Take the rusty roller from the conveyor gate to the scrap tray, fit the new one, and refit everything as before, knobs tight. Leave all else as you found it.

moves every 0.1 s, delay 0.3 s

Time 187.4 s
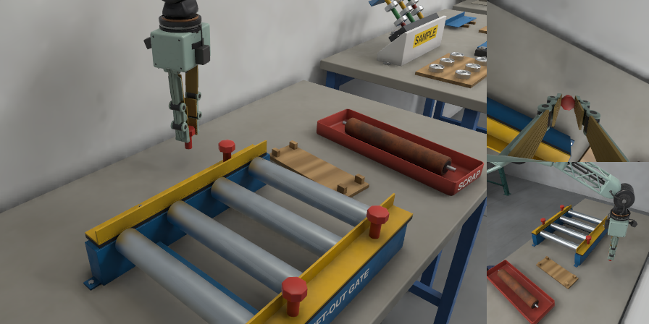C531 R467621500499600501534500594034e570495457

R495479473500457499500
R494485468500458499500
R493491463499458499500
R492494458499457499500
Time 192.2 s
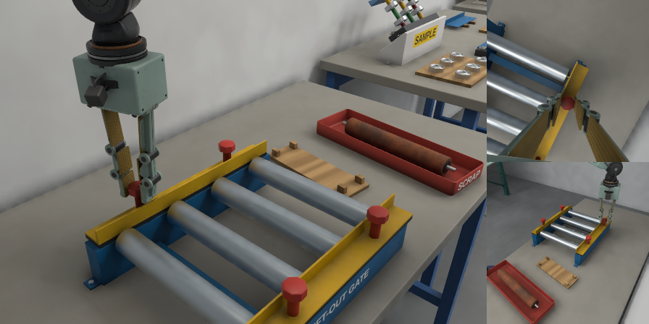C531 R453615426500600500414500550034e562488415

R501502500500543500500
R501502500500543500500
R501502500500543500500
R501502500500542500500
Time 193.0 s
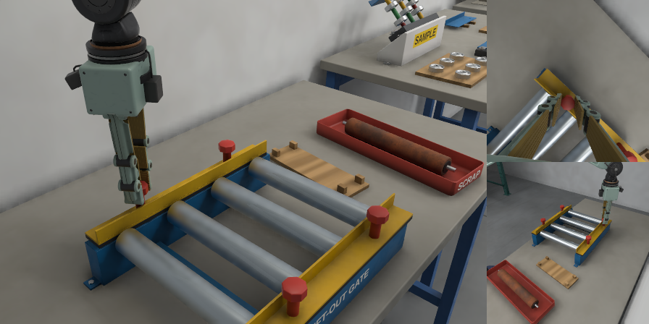C531 R452615426500600500520500598034e562488415

R501501499500543500500
R501501499500543500500
R501501499500543500500
R501501499500542500500
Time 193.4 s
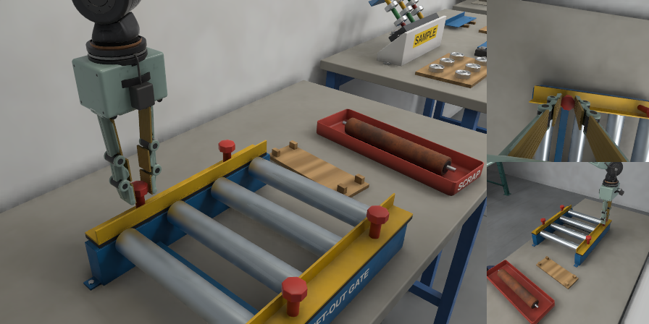C531 R453615426500600500573500568034e562488415

R501501499500542500500
R501501499500543500500
R500501499500543500500
R500501499500542500500
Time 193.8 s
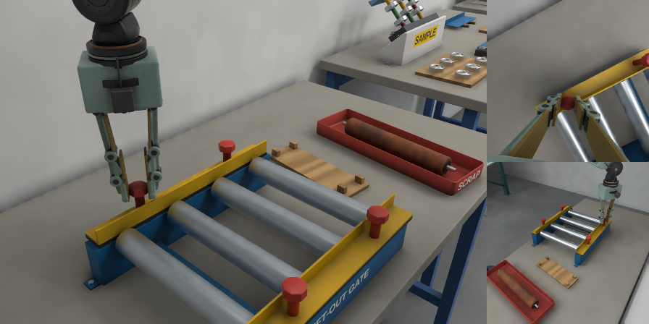C531 R453615426500600500599500513034e562488415

R500501499500542500500
R500501499500543500500
R500501499500543500500
R500501499500542500500
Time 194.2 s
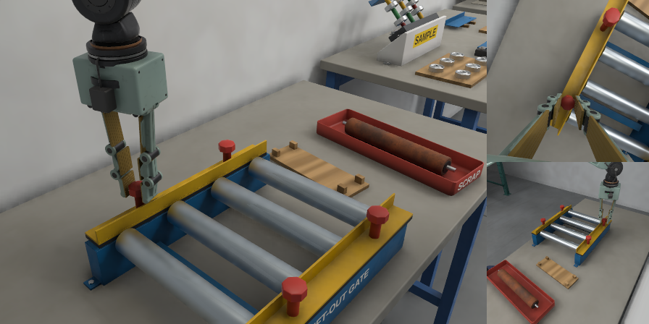C531 R453615426500600500588500452034e562488415

R500501499500542500500
R500501499500537500500
R500501499500522500500
hold
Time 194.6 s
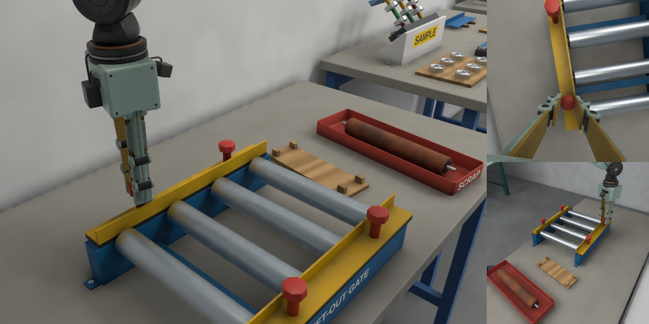C531 R453615426500600500543500410034e562488415

hold
R500501500500482500513
R500501500500465500500
R500501499500458500500
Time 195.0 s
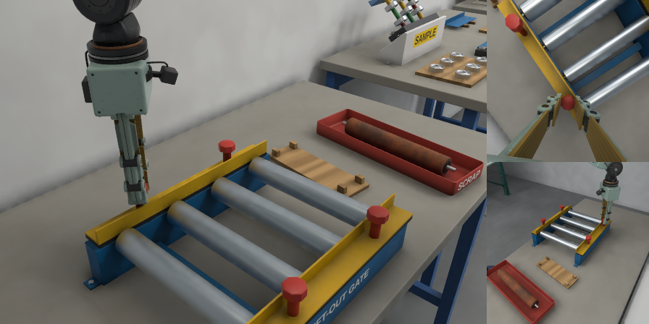C531 R453615426500600500509500400034e562488415

R500500500500458500500
R500499500500458500500
R500500500500458500500
R500500500500458500500
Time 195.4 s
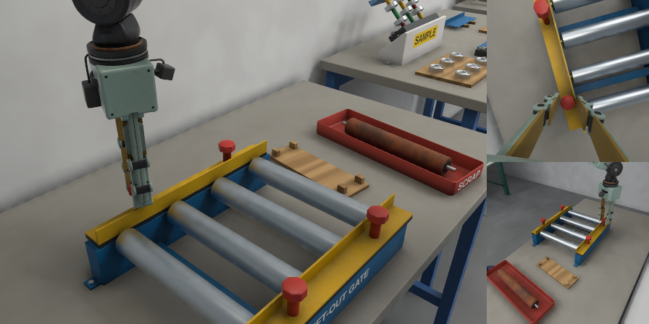C531 R453616426500600500548500412047e562488415

R500500500500458500500
R500500500500459500500
R500500500500459500500
R500500500500458500500
